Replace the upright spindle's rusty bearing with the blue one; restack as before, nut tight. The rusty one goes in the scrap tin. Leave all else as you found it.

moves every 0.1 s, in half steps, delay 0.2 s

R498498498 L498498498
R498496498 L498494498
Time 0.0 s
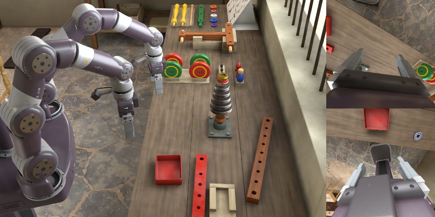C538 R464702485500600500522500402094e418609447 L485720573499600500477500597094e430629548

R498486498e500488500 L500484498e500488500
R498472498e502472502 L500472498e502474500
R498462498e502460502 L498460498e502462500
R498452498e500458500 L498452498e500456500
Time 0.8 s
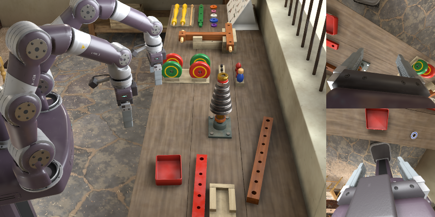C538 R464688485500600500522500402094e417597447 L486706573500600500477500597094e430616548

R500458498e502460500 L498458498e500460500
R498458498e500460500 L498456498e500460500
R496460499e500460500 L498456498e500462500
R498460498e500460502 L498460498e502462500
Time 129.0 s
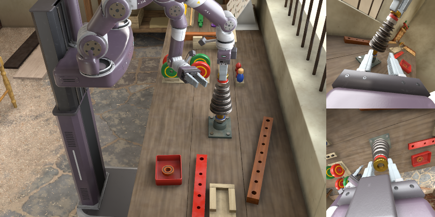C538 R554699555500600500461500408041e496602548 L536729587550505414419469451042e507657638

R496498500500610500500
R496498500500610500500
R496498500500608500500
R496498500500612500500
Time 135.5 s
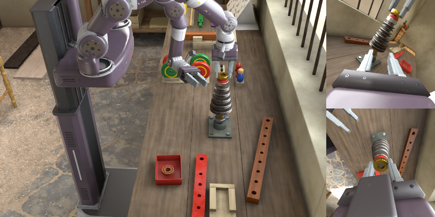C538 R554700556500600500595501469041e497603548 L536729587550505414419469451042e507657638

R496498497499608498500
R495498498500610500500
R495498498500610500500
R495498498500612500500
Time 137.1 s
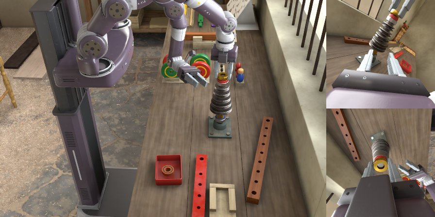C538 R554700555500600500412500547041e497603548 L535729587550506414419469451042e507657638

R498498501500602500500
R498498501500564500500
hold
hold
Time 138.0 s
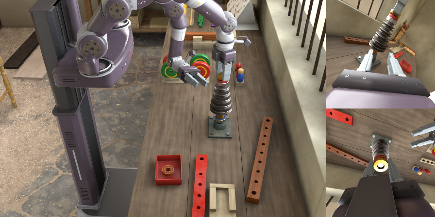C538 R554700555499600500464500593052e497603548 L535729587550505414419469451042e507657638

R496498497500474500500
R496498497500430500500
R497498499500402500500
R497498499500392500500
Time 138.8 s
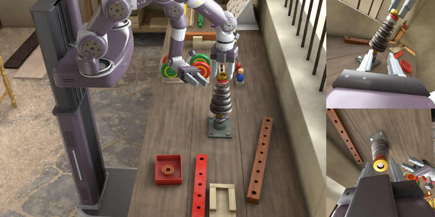C538 R554700555500600499403500523052e497603548 L535729587550505414419469451042e507657638

R497500499500390500500
R497500499500392500500
R497498499500392500500
R497498499500390500500
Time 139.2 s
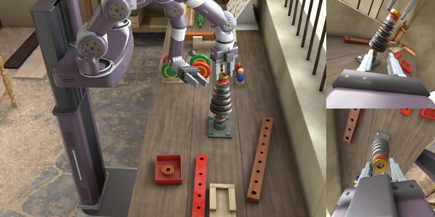C538 R554700555500600499417500444052e496603548 L535729587550505414419469451042e507657638

R497498499500390500500
R497498499498390501500
R497498499498390501500
R498498501500390500500
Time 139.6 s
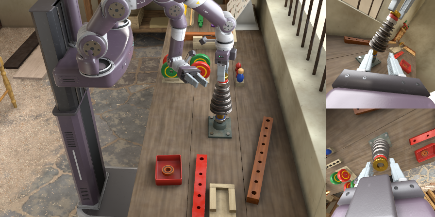C538 R554700555501600500496500400052e496603548 L535729587550505414419469451042e507657638

R497498499500390500500
R497498499500390500500
R497498499500392500500
R497498499500392500500
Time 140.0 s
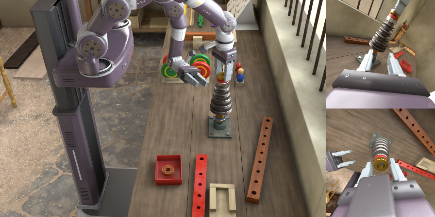C538 R554700555500600500564500423052e496603548 L535729587550505414419469451042e507657638

R497498499498392501500
R497498499500390500500
R498498501500388500500
R499498498499392498500
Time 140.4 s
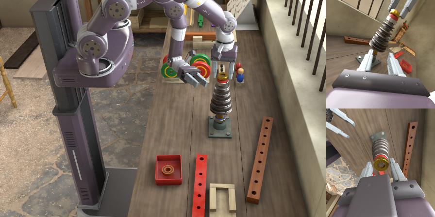C538 R553700555499600500600501496052e497603548 L535729587550505414419469451042e507657638

R497498499499390498500
R497498499500392500500
R497500499500390500500
R497500499500390500500
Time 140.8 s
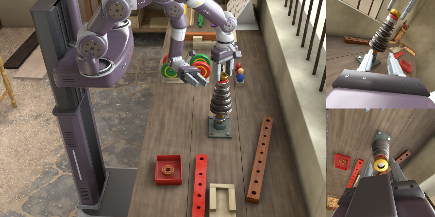C538 R553700555500600500570500571052e497603548 L535729587550505414419469451042e507657638

R497498499500416500500
R498498501500460500500
hold
R497498499
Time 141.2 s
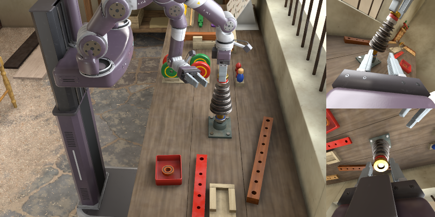C538 R554700555499600500510500600052e497603548 L535729587550505414419469451042e507657638

R497498499502500499460
R497498499502500499460
R497498499500502500460
R497498499500502500490
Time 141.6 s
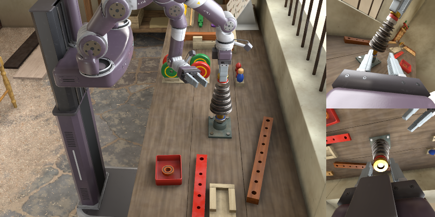C538 R554700555500600500508500600041e497603548 L535729587550505414419469451042e507657638

R497498499500524500490
R497498499500568500490
R497498499500600500500
R497498499500610500500
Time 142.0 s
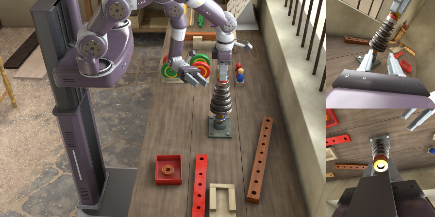C538 R554700555500600500522500597041e497603548 L535729587550505414419469451042e507657638

R497498499500610500500
R497498499500608500500
R496498497500608500500
R496498497500610500500
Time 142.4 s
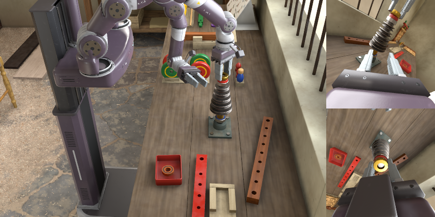C538 R554700556500600500591500541041e497603548 L535729587550505414419469451042e507657638

R496498497500610500500
R496498497500612500500
R496498497500608500500
R496498497500610500500
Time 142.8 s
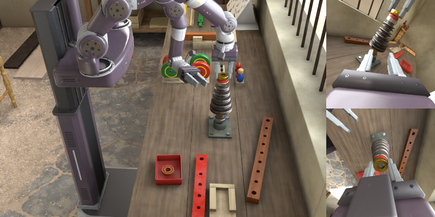C538 R554700556500600500595500470041e497603548 L536729587550505414419469451042e507657638

R495498498500610500500
R495498498500610500500
R495498498500610500500
R495498498500608500500
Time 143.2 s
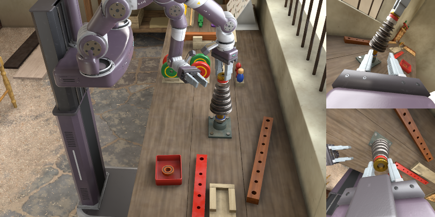C538 R554700555500600500541500409041e497603548 L536729587550505414419469451042e507657638

R495498498500610500500
R495498498500610500500
R496498500500608500500
R496498500500608500500
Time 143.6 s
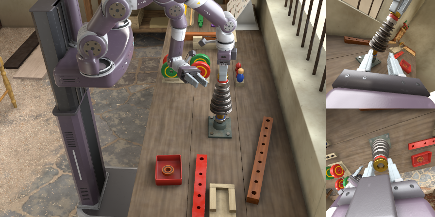C538 R554700555500600500460500408041e497603548 L536729587550505414419469451042e507657638

R496498500500610500500
R496498500500610500500
R496498500502608499500
R496498500502610499500
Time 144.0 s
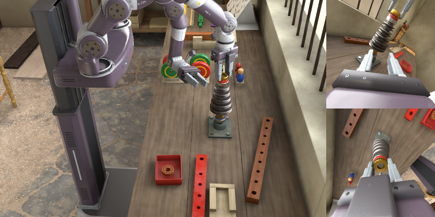C538 R554700555500600499405500467041e497603548 L535729587550506414419469451042e507657638

R496498500500610500500
R496498502500610500500
R496498502500608500500
R498498501500610500500
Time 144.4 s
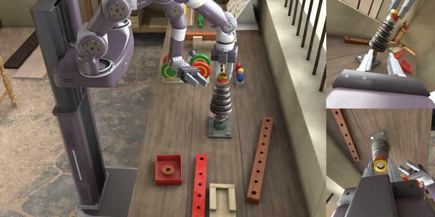C538 R554700555500600500412500548041e497603548 L535729587550505414419469451042e507657638

R498498501500584500500
R497498499500542500500
hold
hold
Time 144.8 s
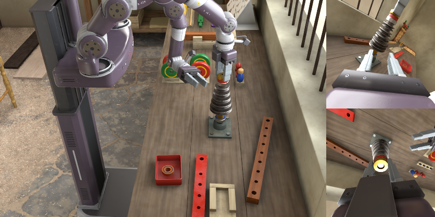C538 R554700555499600500462500593041e497603548 L535729587550505414419469451042e507657638

R497498499500500500511
hold
hold
hold
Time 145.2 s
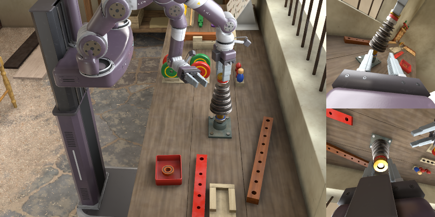C538 R554700555499600500464500593052e497603548 L535729587550505414419469451042e507657638

R498498501500492500500
R498498501500454500500
R497498499500414500500
R497498499500396500500
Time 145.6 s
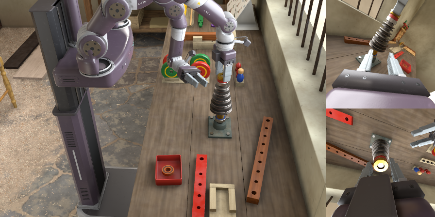C538 R554700555499600500458500591052e497603548 L535729587550505414419469451042e507657638

R497498499500394500500
R497498499500394500500
R497498499500394500500
R497498499500394500500
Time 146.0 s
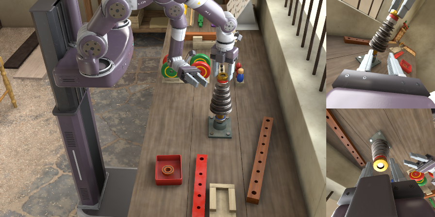C538 R554700555499600499406500535052e497603548 L535729587550505414419469451042e507657638

R497498499500394500500
R497498499500396500500
R497498499500394500500
R497498499500394500500
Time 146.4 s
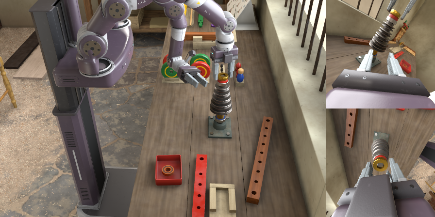C538 R554700555500600499410500457052e497603548 L535729587550505414419469451042e507657638

R497498499500394500500
R497498499500394500500
R497500499500396500500
R497500499500394500500
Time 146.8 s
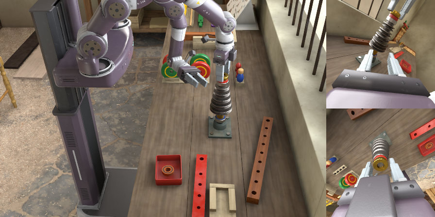C538 R554700555501600500478500402052e496603548 L535729587550505414419469451042e507657638

R497498499498402501500
R497498499498440501500
R497498499500478500500
hold
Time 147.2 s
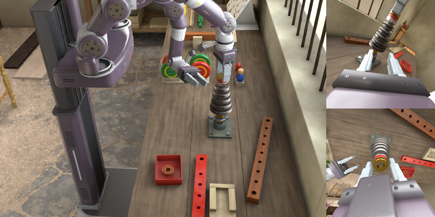C538 R553700555500600500543500410052e497603548 L535729587550505414419469451042e507657638

R497498499500502500460
R497498499500502500460
R498498501500500500460
R498498501500500500490
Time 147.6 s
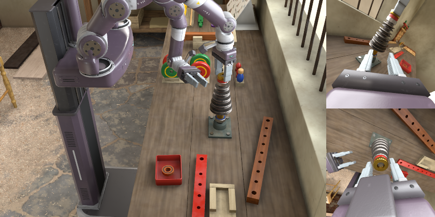C538 R553700555500600500544500410040e497603548 L535729587550505414419469451042e507657638

R498498501500508500490
R498498501500546500490
R498498501500586500500
R498498501502602499500
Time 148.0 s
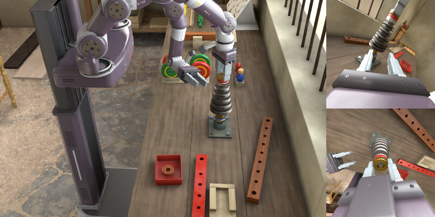C538 R553700555500600500538500407040e497603548 L535729587550505414419469451042e507657638

R499498498502606499500
R499498498500608500500
R499498498500608500500
R499498498502608499500
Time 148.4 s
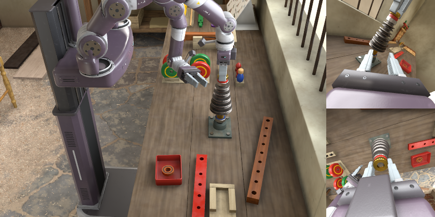C538 R553700555500600500463500407040e497603548 L535729587550505414419469451042e507657638

R499498498499608498500
R498498496499606498500
R496498497501608497500
R496498497500608500500
